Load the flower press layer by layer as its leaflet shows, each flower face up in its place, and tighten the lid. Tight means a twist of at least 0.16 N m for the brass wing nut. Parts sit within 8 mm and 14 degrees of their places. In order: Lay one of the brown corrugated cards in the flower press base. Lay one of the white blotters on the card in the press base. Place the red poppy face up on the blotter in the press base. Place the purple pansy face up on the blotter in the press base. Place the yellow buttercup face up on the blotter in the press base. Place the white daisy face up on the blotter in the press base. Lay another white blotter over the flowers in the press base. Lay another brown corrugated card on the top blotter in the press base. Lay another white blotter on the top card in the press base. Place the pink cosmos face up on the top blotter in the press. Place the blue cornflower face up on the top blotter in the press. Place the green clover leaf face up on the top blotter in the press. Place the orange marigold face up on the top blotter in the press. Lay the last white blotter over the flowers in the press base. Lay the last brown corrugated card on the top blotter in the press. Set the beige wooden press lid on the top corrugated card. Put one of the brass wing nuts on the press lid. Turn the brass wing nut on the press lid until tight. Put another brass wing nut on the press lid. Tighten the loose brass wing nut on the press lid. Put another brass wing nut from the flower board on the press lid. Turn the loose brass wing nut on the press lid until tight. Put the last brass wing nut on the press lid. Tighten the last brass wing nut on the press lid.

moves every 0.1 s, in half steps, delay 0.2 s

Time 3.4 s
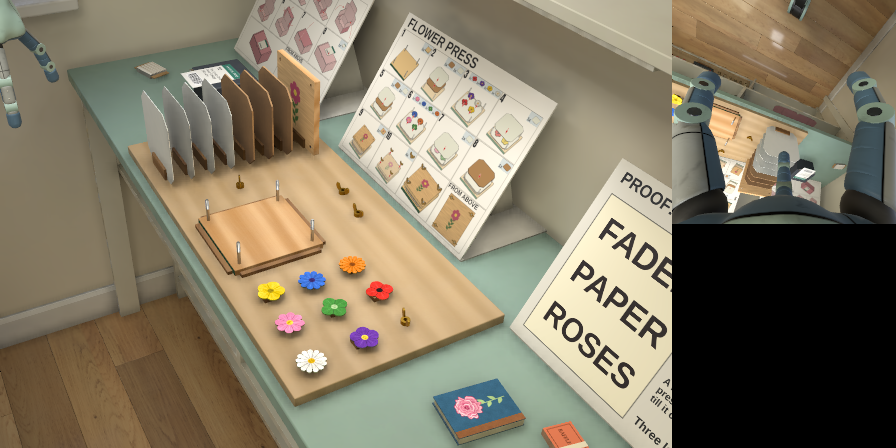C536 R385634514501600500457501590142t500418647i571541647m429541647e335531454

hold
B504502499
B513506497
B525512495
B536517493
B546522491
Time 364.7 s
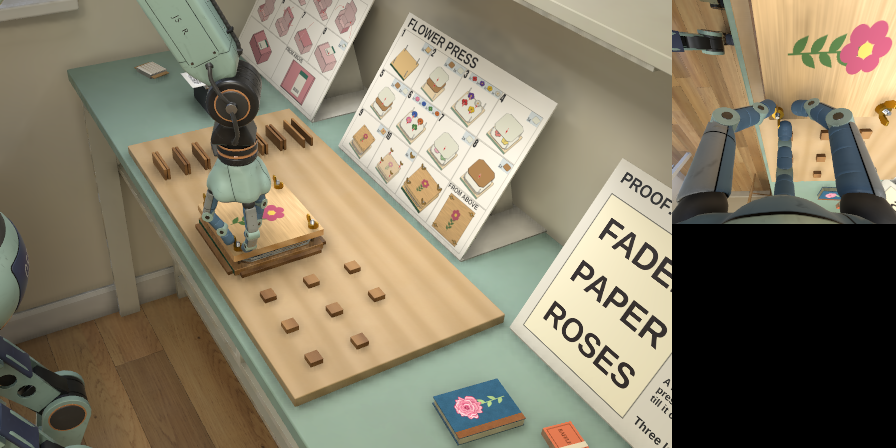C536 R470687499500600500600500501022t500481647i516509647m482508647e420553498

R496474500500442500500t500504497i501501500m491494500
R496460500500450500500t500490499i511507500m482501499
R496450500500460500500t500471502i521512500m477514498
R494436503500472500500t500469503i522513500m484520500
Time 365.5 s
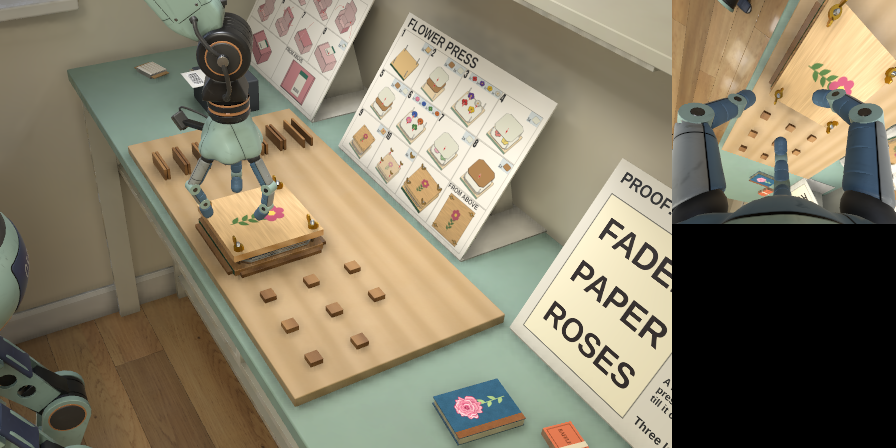C536 R467665501501600500584500554078t500453646i540523647m457522646e404542497

R471424521t500499500m501501500
R477440517501500503500
R484458512
R493480505
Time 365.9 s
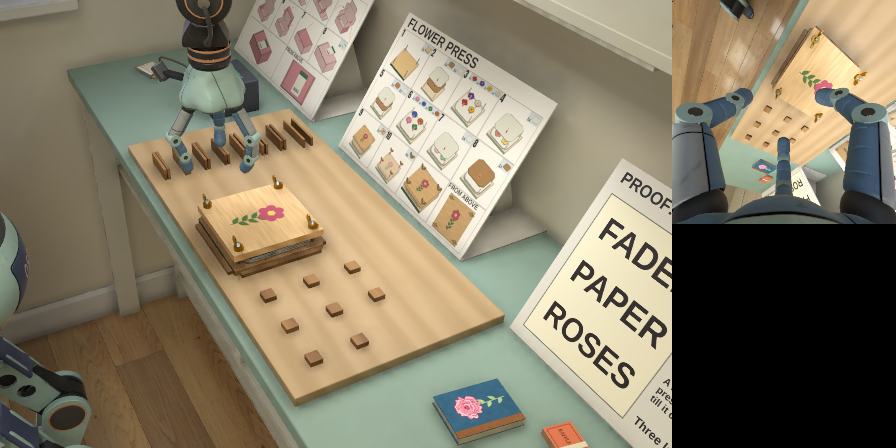C536 R460649505500600500584500554080t500452646i541524647m458524647e391536497

R499492502
hold
hold
R500502500
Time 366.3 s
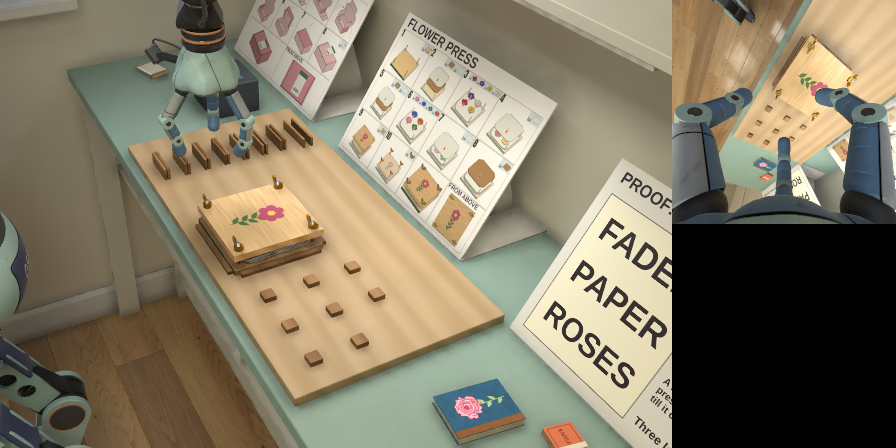C536 R460646506500600500584500554080t500452646i541524647m458524647e389535497

hold
hold
hold
hold
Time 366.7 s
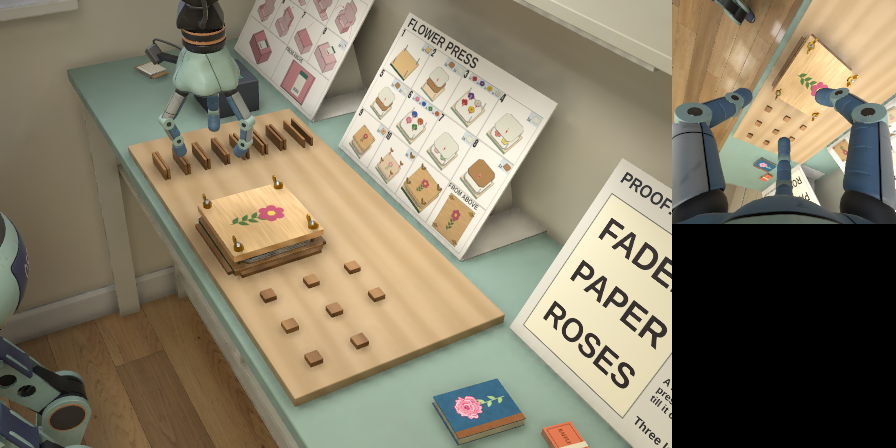C536 R460647506500600500584500554080t500452646i541524647m458524647e389535497

hold
hold
hold
hold
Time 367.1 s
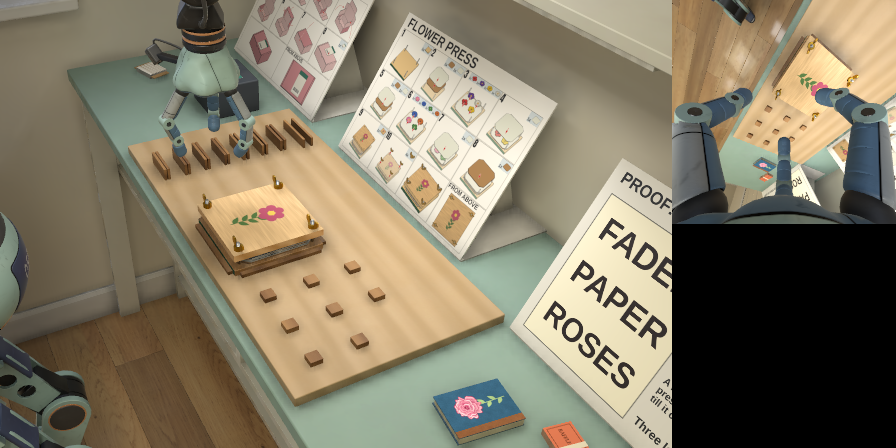C536 R460647506500600500584500554080t500452646i541524647m458524647e389535497

hold
hold
hold
hold
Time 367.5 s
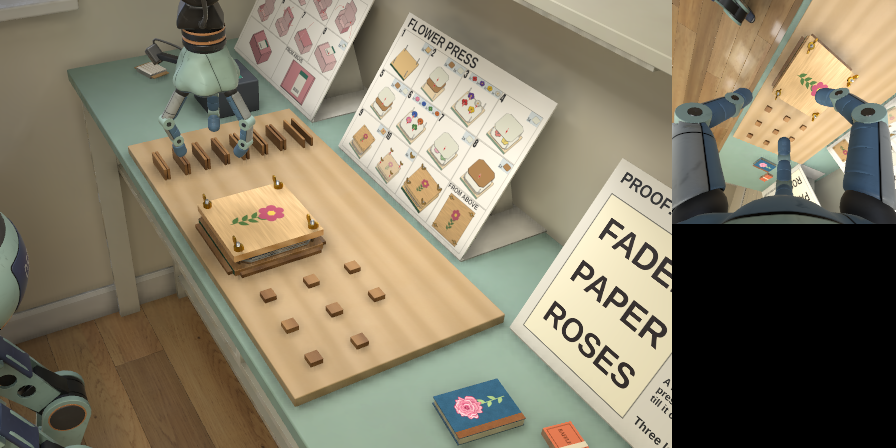C536 R460647506500600500584500554080t500452646i541524647m458524647e389535497

done
